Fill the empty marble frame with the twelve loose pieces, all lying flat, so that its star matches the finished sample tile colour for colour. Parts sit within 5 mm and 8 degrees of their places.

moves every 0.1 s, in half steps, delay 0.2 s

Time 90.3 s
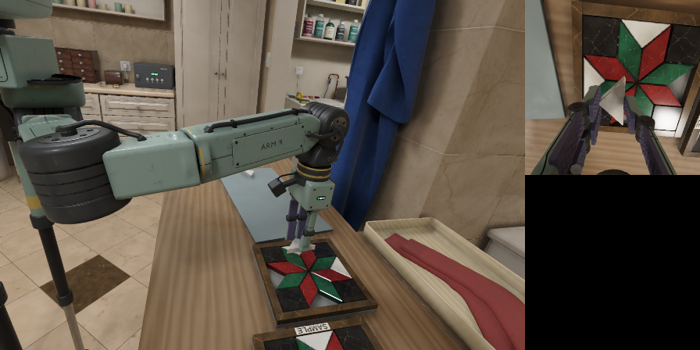C524 R529587365500600500530500405028e450538324

R528520430498508498500
R520522455
R513522472498504500500
R506514489
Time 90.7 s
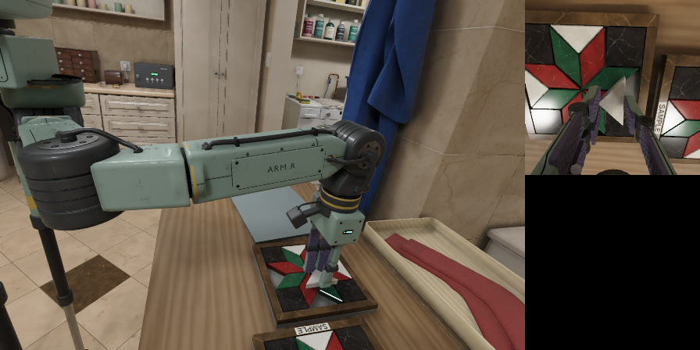C524 R536590348500600501525501403028e449540323

hold
hold
hold
R500504500
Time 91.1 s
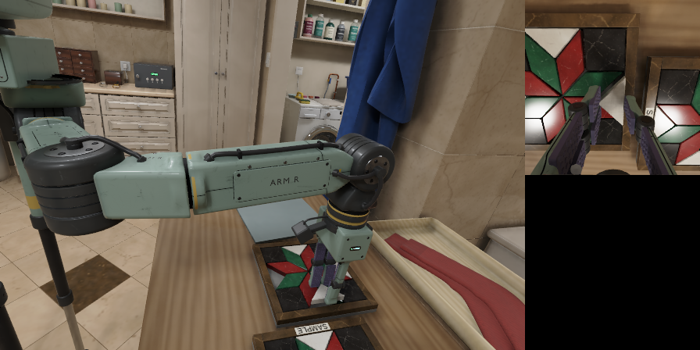C524 R538594342500600500523500403028e450541324

R502508500
R502510500
R500510500
R498510500
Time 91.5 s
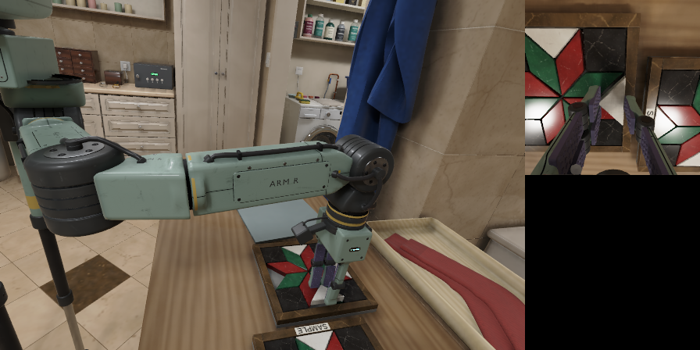C524 R538595342500600500523500403028e450542324

R500510500
hold
hold
hold
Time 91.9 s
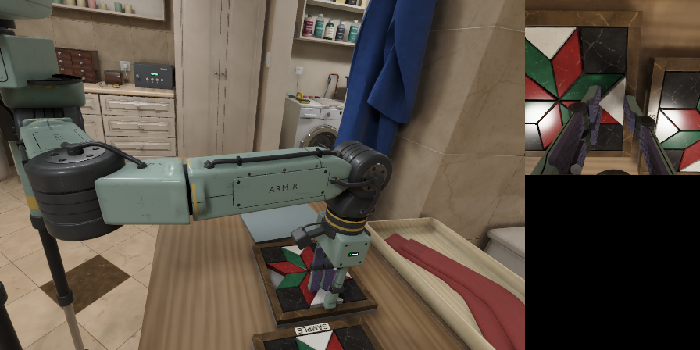C524 R538597342500600500523500403028e450543324

R500500500500500500510
R500500500500500500504
R500496500
R500490500
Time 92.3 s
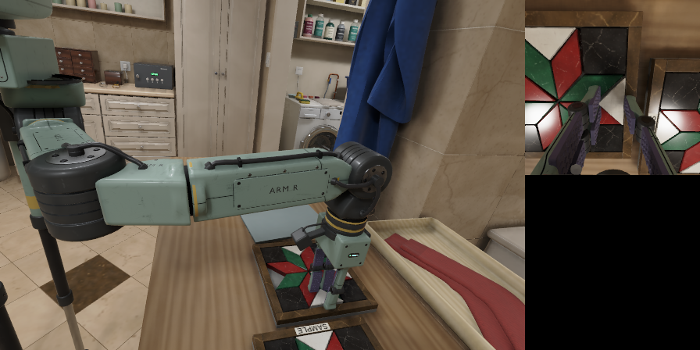C524 R538597342500600500523500403029e450543324

R497480508500496500514
R495472519500488500500
R489470541500478500500e500480502
R481474568500468500500e500482502
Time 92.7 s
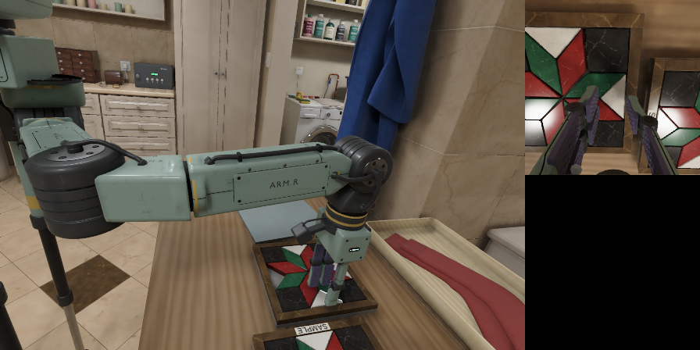C524 R538594343500600500525500403036e450542324

R475480589500462500500e503488505
R473484603500462500500e511494510
R472490609500462500500e516494515
R470496609502462500500e523496520
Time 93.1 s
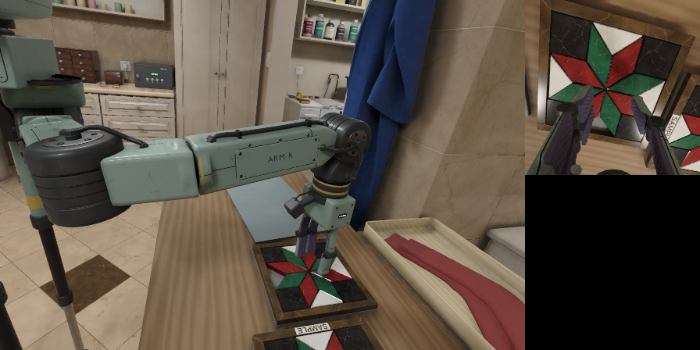C524 R534589356500600500545500411047e450539324

R470500607502462502500
R470500609502462502500
R470500607500462500500e531502532
R472500609500462500500e534496538
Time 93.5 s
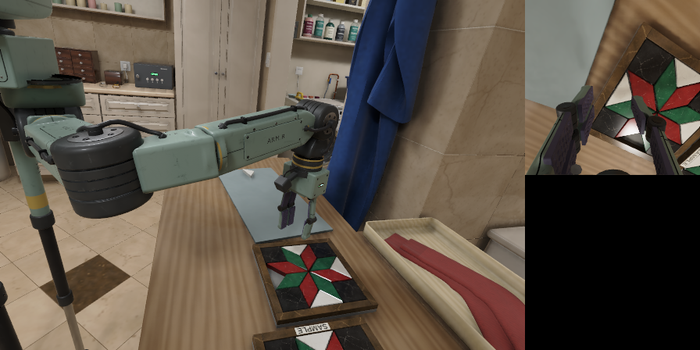C524 R528588380501600500569499427047e455538328

R472500607502462500500e536496542
R470500609502462502500e537498547
R470500607500462500500e540500553
R472500609500462500500e541502560
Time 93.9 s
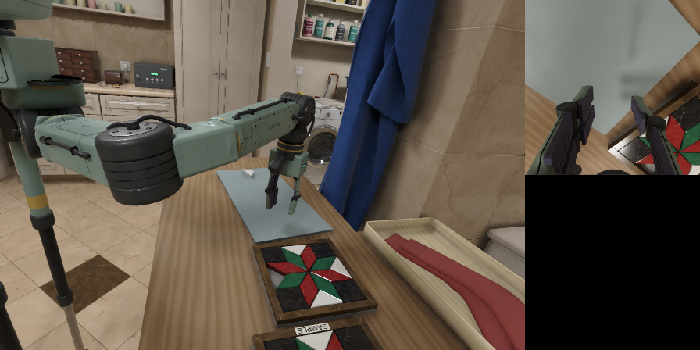C524 R521588407500600500588500453047e462538336

R472500607502462500500e540502565
R470500609502462500500e537498569
R470500607502462500500e535496573
R470500607500462500500
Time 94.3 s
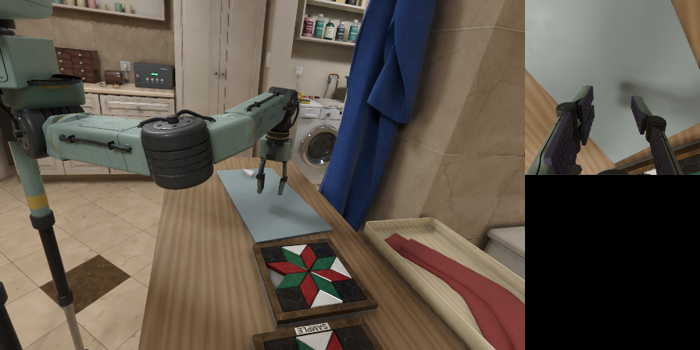C524 R514588430500600500598500481047e471538349

R470500607500462500500
R470502609502462500500e526504585
R472506605502462500500e520502585
R472508607502462500500e517504592
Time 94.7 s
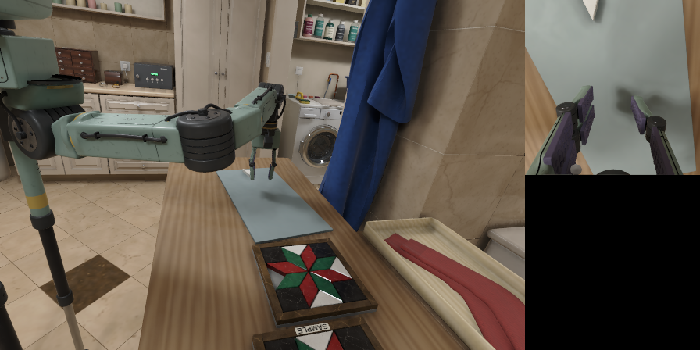C524 R509588451500600499600500506047e478538367

R473510599500462500500e510504585
R475512589500462498500e506506576
R481512564502468498500e503510555
R489514541502476500500e501510533
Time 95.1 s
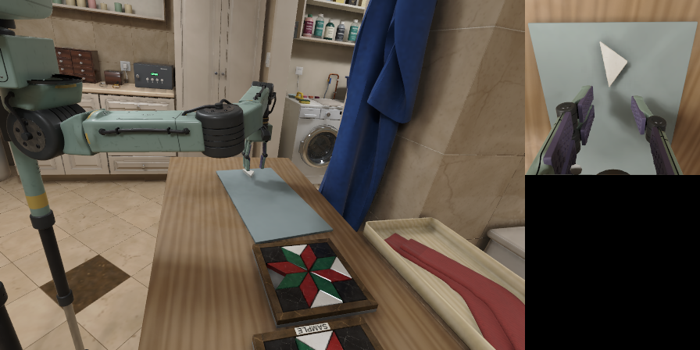C524 R502590476499600499593501538047e482538387

R496512522502488500500e500504514
Re499500504
hold
R500500498500500500500
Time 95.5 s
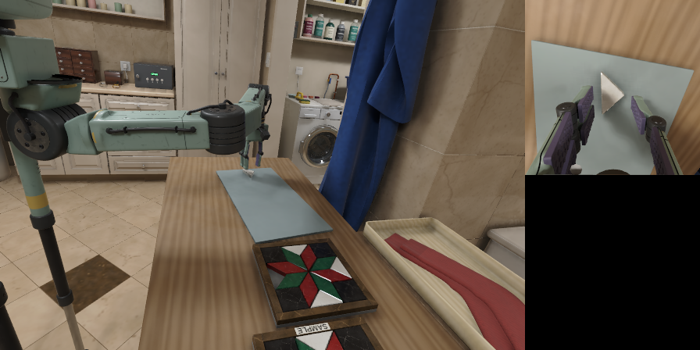C524 R500592484499600500586501551047e482540396

R498500500
hold
hold
hold
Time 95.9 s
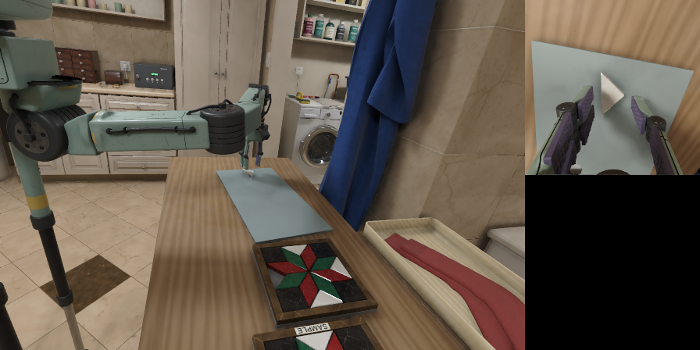C524 R500592484500600500586500551047e482540396

hold
R500510500
R500520500
R500524500
R500524500
R500518500
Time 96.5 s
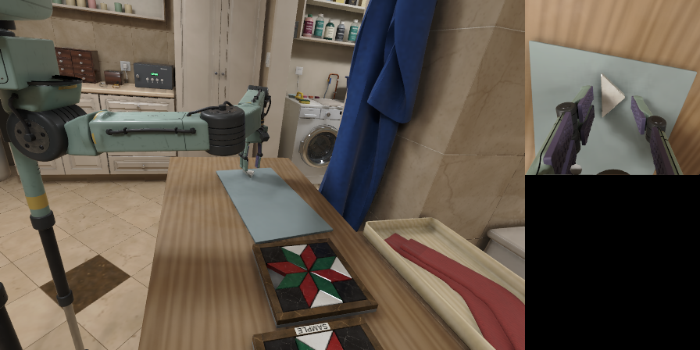C524 R499594484499600500586500551047e482541396

R500512500
hold
hold
R500500500500500498479
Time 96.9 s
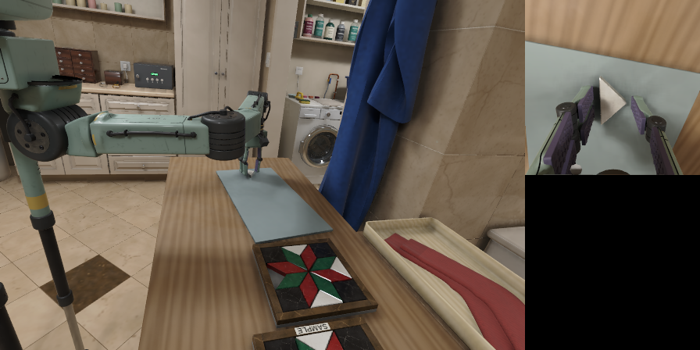C524 R500598484499600500586500551047e483543396

hold
hold
R500500500
hold
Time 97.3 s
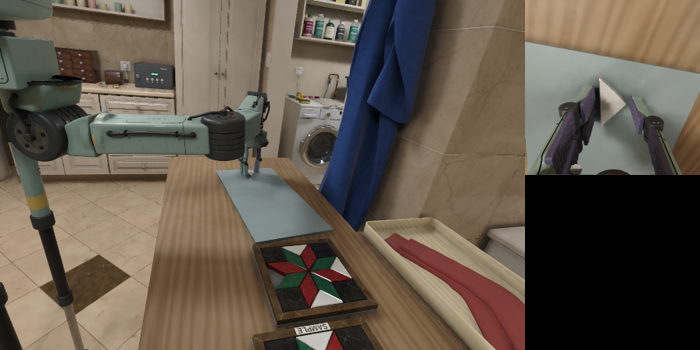C524 R499598484500600500586500551039e483543396

hold
R500498500500500502491
R500492500
R500484498500500500500
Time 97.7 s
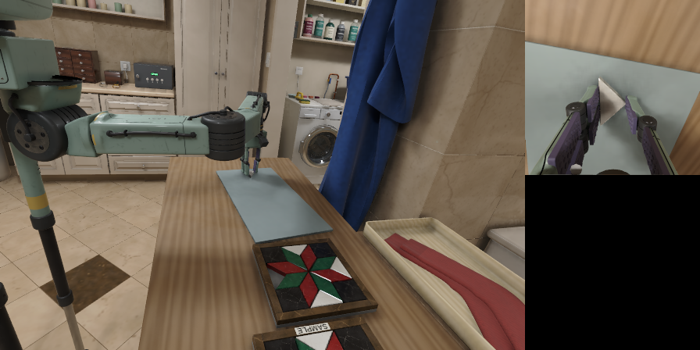C524 R499598484500600500586500551032e483543396

R502470488
R503460472500502500500
R507460444500506500500e498478451
R511468421500506500500e495480430
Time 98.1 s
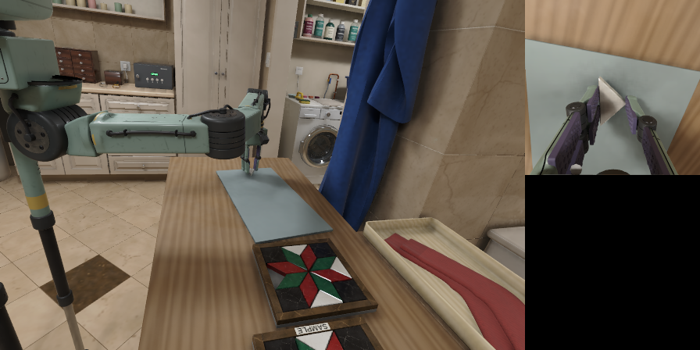C524 R500595483500600500586500551031e483542395

R514476405500506502500e490486413
R515484397500508502500e485494408
R516490391498508500500e480502403
R514496391498506500500e475502409
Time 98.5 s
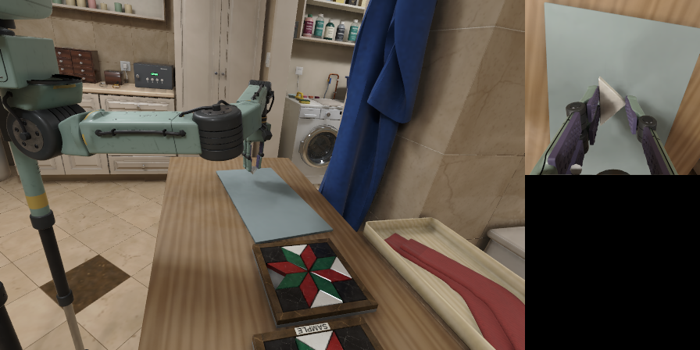C524 R501588471500600501588499548031e481538380

R515500395498506502500e470504412
R515500395500506502500e465504415
R515500395500506502500e463506421
R516500391500508502500e457506420
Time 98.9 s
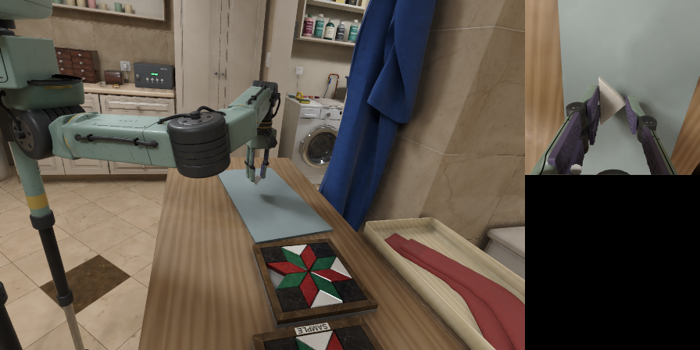C524 R505586444501600500590499543031e476538359

R516500393498508500500e455504428
R514500393498506500500e453506431
R514500393498506500500e450508435
R516500393500508500500e449504441
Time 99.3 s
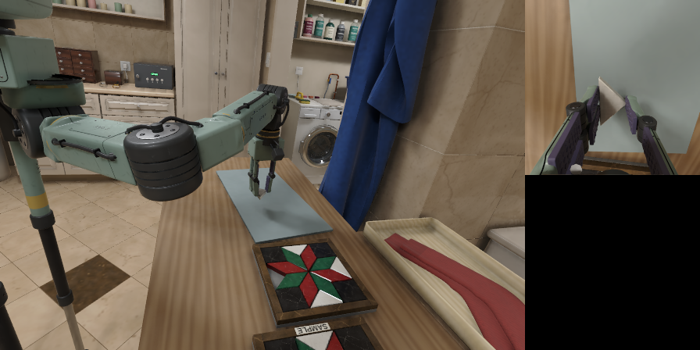C524 R508586421500600501593500538031e466540342

R516500393500508500500e448508445
R516500393498506502500e449504451
R516504393498506500500e452506458
R515506395498506500500e454504462
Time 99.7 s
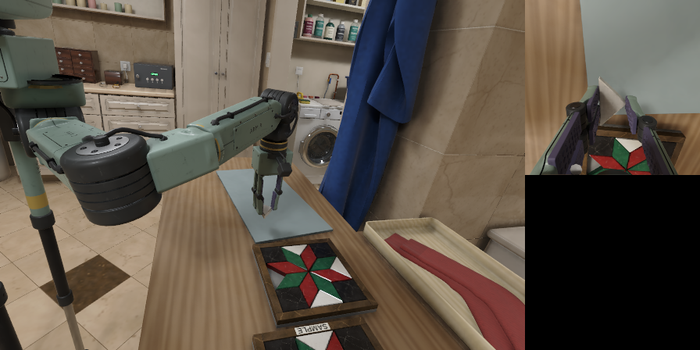C524 R511586397500600501594500533031e455542328

R516510391500508500500e453508464
R513512397500508500500e460512471
R511516409498506500500e465510476
R511520423498506500500e474506484
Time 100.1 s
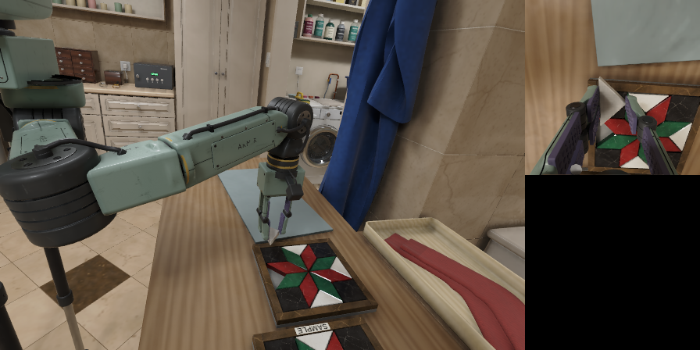C524 R515588374500600501596500528031e444543319

R509522447498506500500
R505522468
R502512488
hold
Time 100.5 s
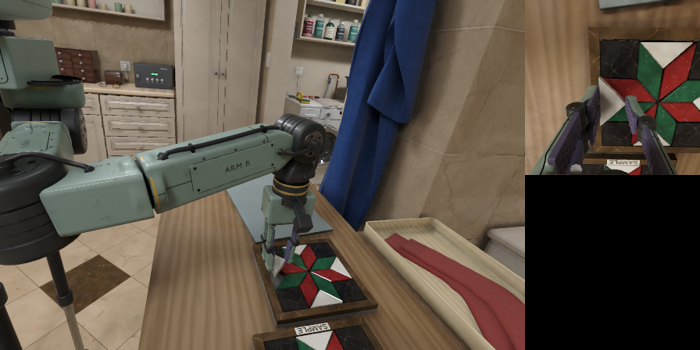C524 R517592358500600500597500524031e438545315

hold
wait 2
R502498500
hold
hold
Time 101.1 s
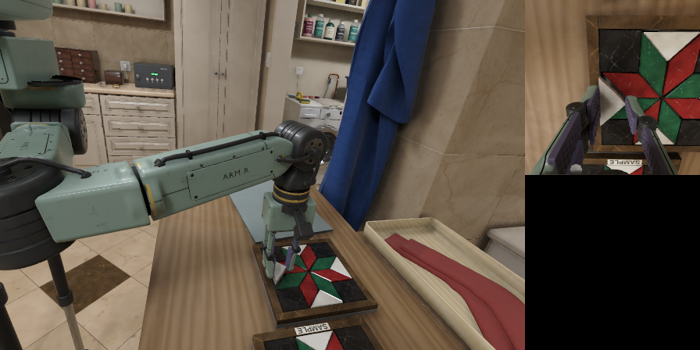C524 R517594355500600500597500523031e438546315

hold
R500504500
R500508500
R500512500
R500512500
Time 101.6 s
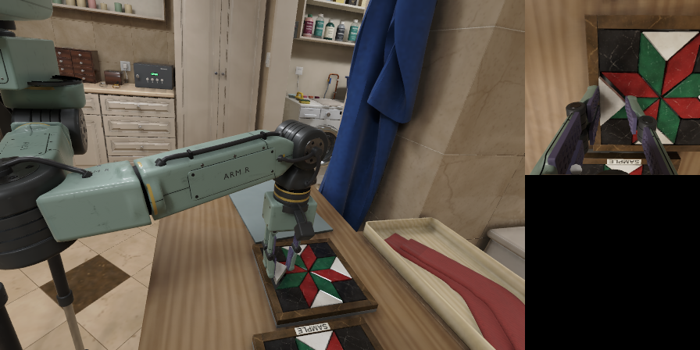C524 R517594355500600500597500523031e438546315

R500510500
R500508500
R500506500
hold
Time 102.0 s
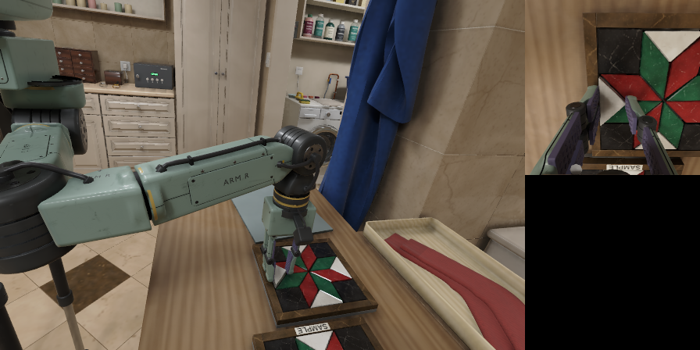C524 R518596356500600500597500523031e438548315

hold
hold
R500500500500500500510
R500500500500500500504
R500496500
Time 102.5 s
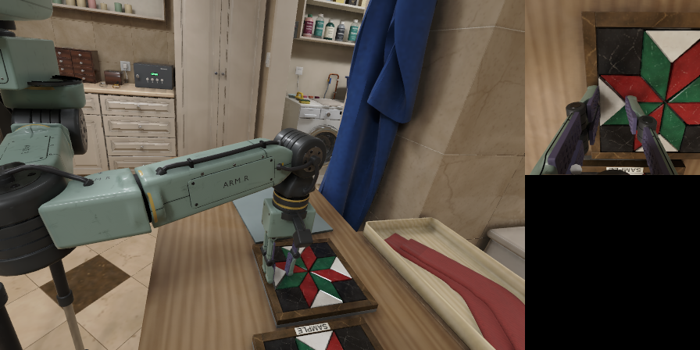C524 R517597356500600500597500523031e438548315

R500488500
R499480504501498496524
R500474510502494490500
R500460524501490482500e483482491
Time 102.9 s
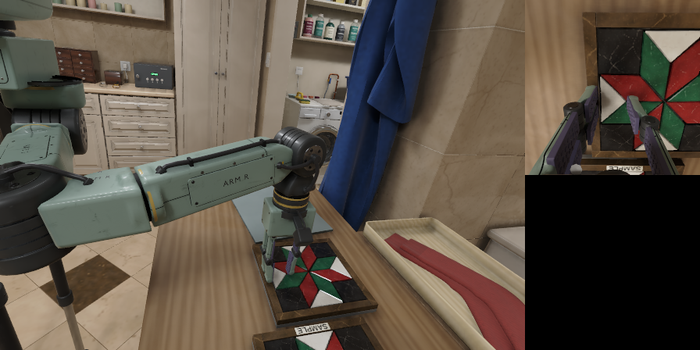C524 R517596356500600500597500523036e438548315

R501438545498484473500
R499424557497480469500
R500426559497480469500
R500434561497480467500
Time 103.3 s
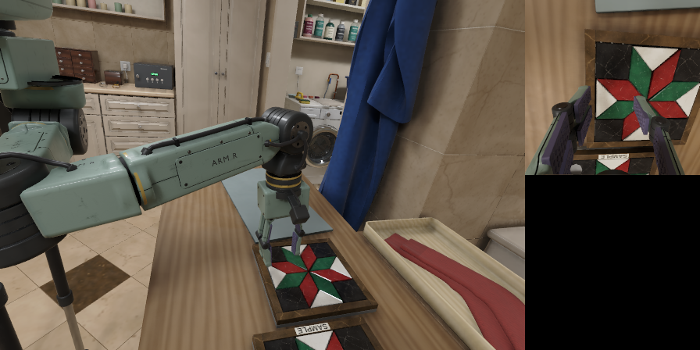C524 R518587361513599500594487531057e435544313

R500444561495480469500e496482499
R500452561495482469500e500482502
R500460561493482468500e500490500
R500470561493482468500e504494503
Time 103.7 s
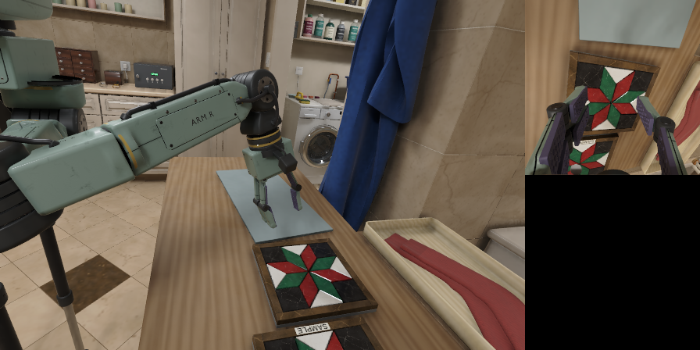C524 R517572374537593501583467545060e433540313

R500476563491482466500
R501484557489484468500
R500490549489484468500
R500494536490488472500
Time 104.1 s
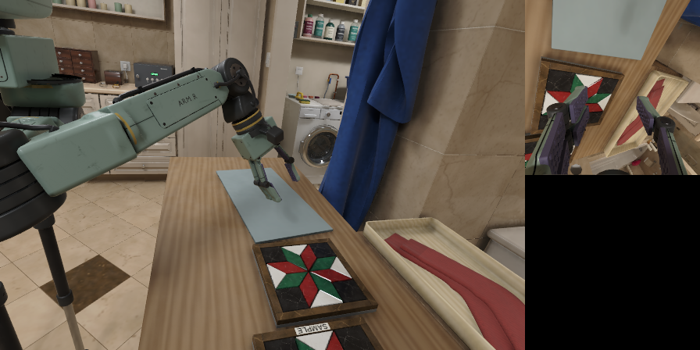C524 R517565388558581501566452558060e434538314

R500498522493492481500
R500500512496494489500
hold
R500500500500500498500
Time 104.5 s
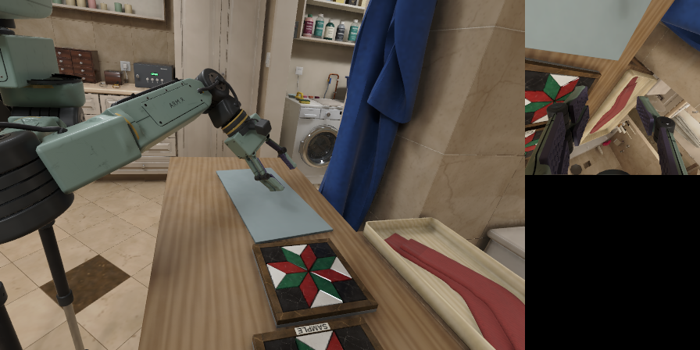C524 R517563396572569502551445566060e436538314

hold
R500500500
hold
hold
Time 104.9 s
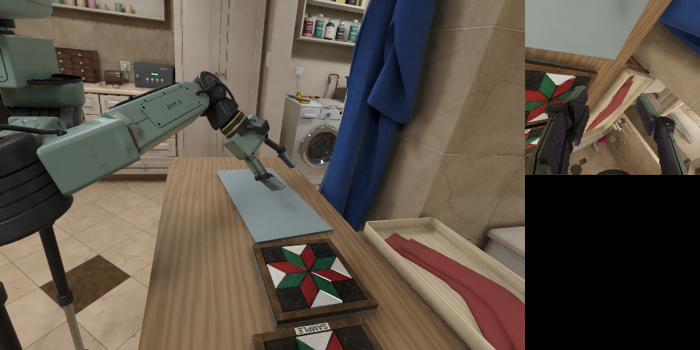C524 R518563397575566502548444568060e435539314

hold
hold
hold
hold
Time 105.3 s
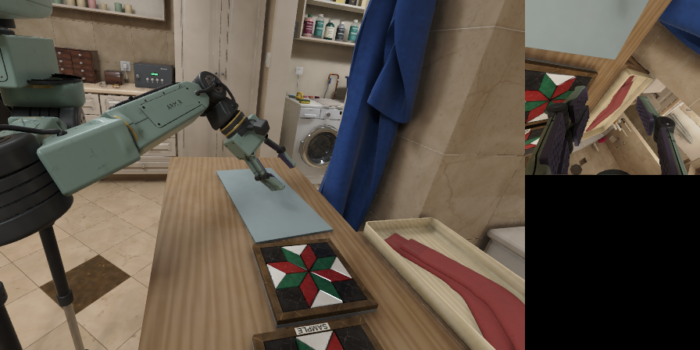C524 R517563397575566502548444568060e435539314

hold
hold
hold
hold
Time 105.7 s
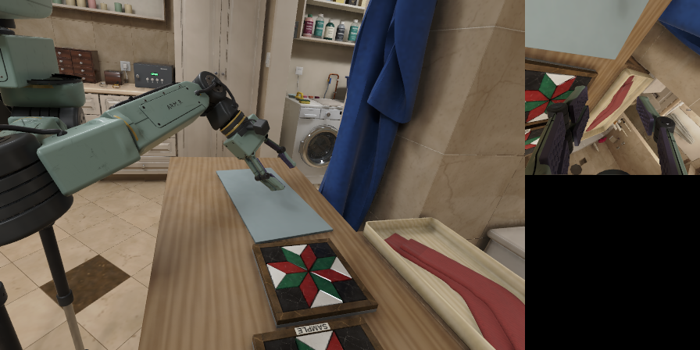C524 R517563397575566502548444568060e435539314

done
